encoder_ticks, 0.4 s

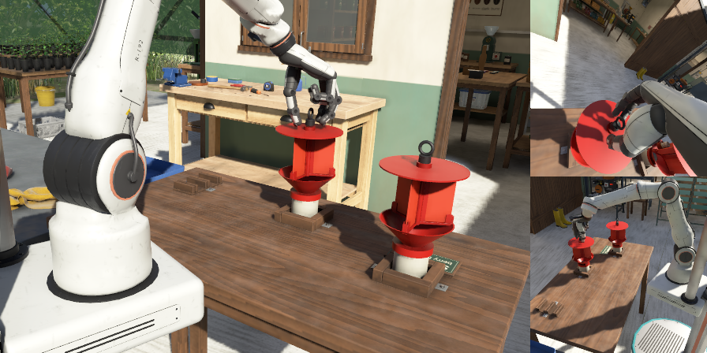R joints -26 17 92 -53 55 50, 693 204 1144, 5 -3 -100, 94 -33 5, 44, tips 21 33 177, 34 99 178, 9 99 178, -14 58 93, -30 56 84. Torso joints 577. Base. Camera -193 -709 1392, 60 74 -31, 78 -62 4
1757,2238,3098,1446,2676,2621,44,21,33,177,34,99,178,9,99,178,-14,58,93,-30,56,84,577,0,0,2048

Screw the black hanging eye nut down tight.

1837,2192,3157,1775,2457,2194,44,21,34,177,33,99,178,9,99,178,-14,57,93,-30,56,84,577,0,0,2048
